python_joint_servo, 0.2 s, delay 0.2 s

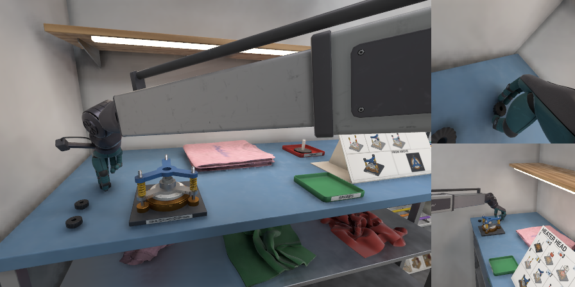R joints -49 80 302 -22 -48 37, 655 637 19, 0 0 -100, 93 37 0, 32, tips 15 23 122, 24 71 123, 6 71 123, -8 32 78, -18 32 71. Torso joints 715. Base. Camera 72 425 291, 95 -18 -26, -18 -98 2
arm.servo_j([-0.852, 1.398, 0.302, -0.376, -0.842, 0.644])
arm.gripper.move(0.032)
arm.move_thumb(0.015, 0.023, 0.122)
arm.move_index(0.024, 0.071, 0.123)
arm.move_middle(0.006, 0.071, 0.123)
arm.move_ring(-0.008, 0.032, 0.078)
arm.move_little(-0.018, 0.032, 0.071)
torso.move(0.715)
base.move(0.000, 0.000, 0.000)

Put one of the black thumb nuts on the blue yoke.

arm.servo_j([-0.851, 1.395, 0.302, -0.377, -0.839, 0.646])
arm.gripper.move(0.019)
arm.move_thumb(0.015, 0.030, 0.122)
arm.move_index(0.024, 0.063, 0.123)
arm.move_middle(0.006, 0.063, 0.123)
arm.move_ring(-0.009, 0.031, 0.077)
